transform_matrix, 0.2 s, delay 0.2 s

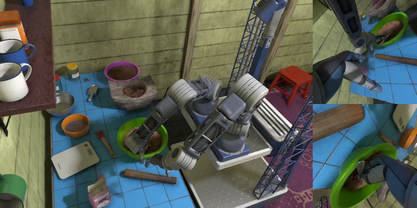R 601 -37 92, -76 -18 -62, 58 -60 -54, 0, tips 11 32 104, 17 45 105, 4 42 104, -10 40 100. L 619 212 266, 0 0 -100, -52 85 0, 81, tips 13 10 103, 18 -89 104, 3 -89 105, -11 -90 102. Camera 885 768 1202, -28 -68 -67, -94 34 5
right matrix: 0.277 0.584 -0.763 0.601 0.777 -0.604 -0.180 -0.037 -0.566 -0.543 -0.620 0.092; gripper: 0.000; thumb: 0.011 0.032 0.104; index: 0.017 0.045 0.105; middle: 0.004 0.042 0.104; ring: -0.010 0.040 0.100
left matrix: -0.854 -0.520 -0.001 0.619 -0.520 0.854 0.000 0.212 0.001 0.001 -1.000 0.266; gripper: 0.081; thumb: 0.013 0.010 0.103; index: 0.018 -0.089 0.104; middle: 0.003 -0.089 0.105; ring: -0.011 -0.090 0.102

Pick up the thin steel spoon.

right matrix: 0.277 0.584 -0.763 0.604 0.777 -0.603 -0.180 -0.035 -0.565 -0.543 -0.621 0.089; gripper: 0.031; thumb: 0.013 0.017 0.104; index: 0.017 0.060 0.105; middle: 0.004 0.059 0.105; ring: -0.011 0.059 0.102
